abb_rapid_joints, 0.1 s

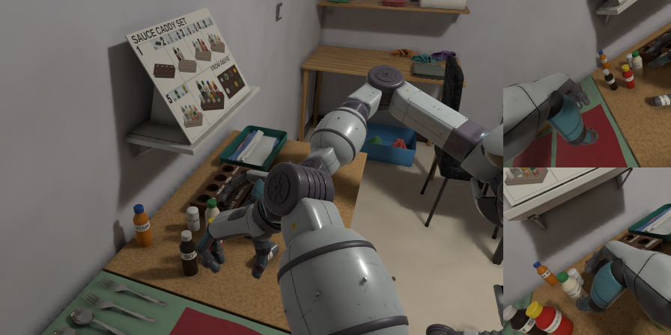R joints 146 35 -113 117 -149 67 -14, 842 14 100, 55 61 -57, 74 -67 0, 62, tips 22 17 153, 30 99 155, 6 98 154. L joints 133 67 -68 118 76 -90 49, 698 314 211, -1 0 -100, -100 -1 1, 61, tips 21 -17 153, 30 -99 155, 6 -99 155. Torso joints 251. Base. Camera 487 792 768, 30 -79 -53, -94 -35 0
T_ROB_R: MoveAbsJ [146.3,34.8,-113.1,116.9,-148.8,66.8,-14.0], vmax, fine, tool0;
T_ROB_R: g_MoveTo 61.6;
T_ROB_R: Set_thumb [21.8,16.6,153.5];
T_ROB_R: Set_index [29.5,98.8,154.8];
T_ROB_R: Set_middle [6.0,98.3,154.2];
T_ROB_L: MoveAbsJ [133.3,67.3,-67.9,117.7,76.5,-89.6,48.7], vmax, fine, tool0;
T_ROB_L: g_MoveTo 61.5;
T_ROB_L: Set_thumb [21.0,-17.2,153.2];
T_ROB_L: Set_index [30.1,-98.9,155.1];
T_ROB_L: Set_middle [5.6,-99.3,154.8];
Set_torso [250.9];
Set_base [0.0,0.0,0.0];

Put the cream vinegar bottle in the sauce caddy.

T_ROB_R: MoveAbsJ [145.7,34.4,-112.9,116.1,-149.4,66.3,-13.8], vmax, fine, tool0;
T_ROB_R: g_MoveTo 62.0;
T_ROB_R: Set_thumb [21.9,16.7,153.5];
T_ROB_R: Set_index [29.5,98.9,154.8];
T_ROB_L: Set_thumb [21.1,-17.2,153.2];
T_ROB_L: Set_index [30.0,-99.1,155.1];
T_ROB_L: Set_middle [5.7,-99.3,154.7];
Set_base [0.0,-0.1,0.0];
